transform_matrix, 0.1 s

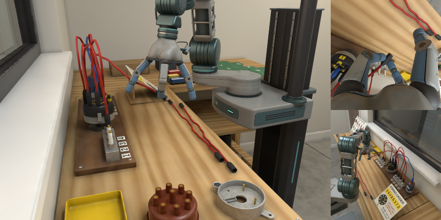R 488 184 1025, 17 9 -98, 32 94 14, 9, tips 0 -13 157, 97 0 156, 0 15 157, -98 0 155. Base. Camera 755 963 1283, -32 -88 -36, -94 34 -2
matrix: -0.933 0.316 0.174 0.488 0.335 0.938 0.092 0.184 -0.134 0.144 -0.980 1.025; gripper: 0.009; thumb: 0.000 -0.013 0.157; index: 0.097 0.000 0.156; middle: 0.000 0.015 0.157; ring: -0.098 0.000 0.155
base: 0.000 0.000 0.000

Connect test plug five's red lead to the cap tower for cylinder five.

matrix: -0.936 0.107 0.335 0.491 0.166 0.974 0.153 0.158 -0.310 0.199 -0.930 1.034; gripper: 0.000; thumb: 0.000 0.000 0.150; middle: 0.000 -0.006 0.145; ring: -0.097 0.000 0.155
